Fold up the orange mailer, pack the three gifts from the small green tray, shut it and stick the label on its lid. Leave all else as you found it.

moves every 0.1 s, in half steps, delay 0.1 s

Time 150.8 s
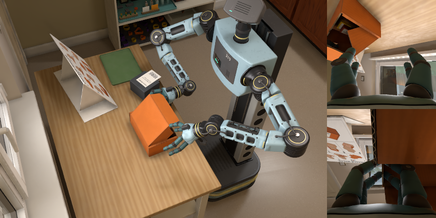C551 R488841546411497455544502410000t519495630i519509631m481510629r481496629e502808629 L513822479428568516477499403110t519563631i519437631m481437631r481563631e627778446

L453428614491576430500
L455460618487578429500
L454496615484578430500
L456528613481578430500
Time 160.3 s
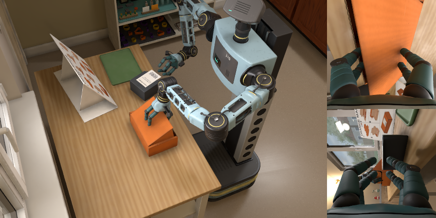C551 R504850612428500431500600500020t519482631i519518631m481518631r481482631e535782684 L498843521479597490412477458078t519548631i519453631m481453631r481548631e557785467

L504508501505500489500
Lt500497500r500496500
L503508500504500491500t500496500
hold
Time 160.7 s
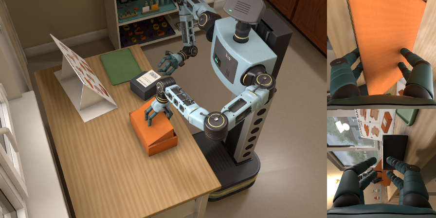C551 R504850612428500431500600500020t519482631i519518631m481518631r481482631e535782684 L498844521483598492411481457079t519548631i519453631m481453631r481548631e557785467

Li500503500r500496501
hold
hold
L504506501
L504508501505500493500i500503500
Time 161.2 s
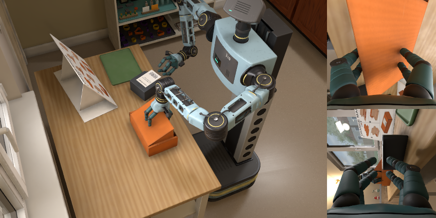C551 R504850612428500431500600500020t519482631i519518631m481518631r481482631e535782684 L498844521485599493411483457078t519547631i519453631m481453631r481547631e557786468

L504508501504500491500
L504508501505500489500i500503499r500495500
L507508500505500489500t500496501
L507510500505500489500
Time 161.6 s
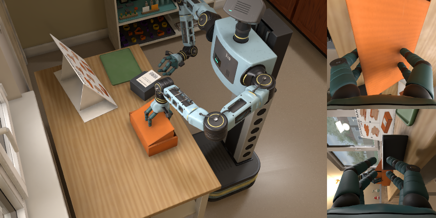C551 R504850612428500431500600500020t519482631i519518631m481518631r481482631e535782684 L498844521487599494411486457078t519547631i519453631m481453631r481547631e556786468

Li500504500m500503500
hold
hold
Lr500495501
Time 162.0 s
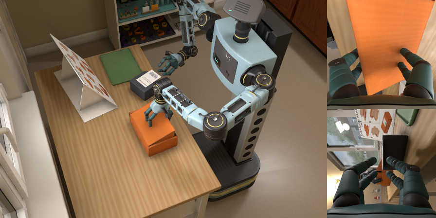C551 R504850612428500431500600500020t519482631i519518631m481518631r481482631e535782684 L499844522490599495410489457079t519548631i519452630m481452631r481548631e556786468

R500500497 Lt500502501i500498501m500497500r500501501
R495500494 L506504499503500495500t500509500i500491501m500490500r500508501
R489500487 L507502497t500511500i500489501m500488500r500510501
R482500480 L510502497503500492500t500510500m500492500r500510501
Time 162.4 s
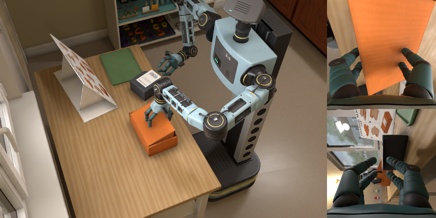C551 R503850612428500431500600500020t519482631i519518631m481518631r481482631e535782684 L499845522491600496410490457090t519553632i519447631m481447631r481552631e556786468

R476500475 L511498498503500492500t500506500i500496500m500497500r500507500
R472500470 L514498500503500492500
R472500470 L513502502t500497500i500506501m500506501r500495501
R475500473 L513506502503500495500t500490501i500514502m500514502r500485502
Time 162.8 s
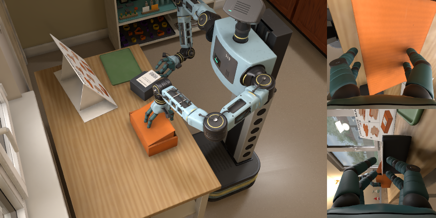C551 R499850608428500431500600500020t519482631i519518631m481518631r481482631e534783683 L501845522495600497410494457104t519562631i519441631m481441631r481562631e557787468

R479500478 L510510503503500495500t500484502i500522502m500522502r500475503
R488500486 L509516501503500492500t500485502i500519501m500519501r500477502
L507520500504500491500t500490501i500510500m500510500r500484501
L507524500505500489500t500494501i500502500m500503500r500489501
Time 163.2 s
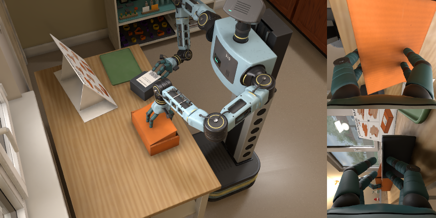C551 R496851604428500430500600500020t519482631i519518631m481518631r481482631e533785682 L501845522495600498410495457083t519555632i519456633m481456633r481555632e557787468

L507524500507500487500t500496501i500498500m500498500r500492501
L507516500t500497501i500497499m500497499r500494501
L504502501t500498501i500497499m500497499r500496501
L503476500i500498499m500498499r500497500
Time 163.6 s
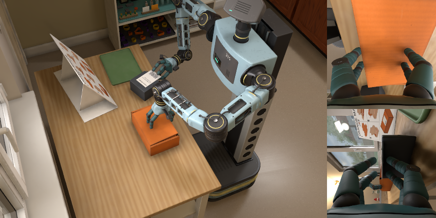C551 R496851604428500431500600500020t519482631i519518631m481518631r481482631e533785682 L502847522498600499410498457090t519556631i519450632m481450632r481556631e557788468

L503454500t500498500e494476501
L503444500t500501500i500495500m500495500r500501500
L506448499t500504499i500493499m500492499r500505499
L503466500
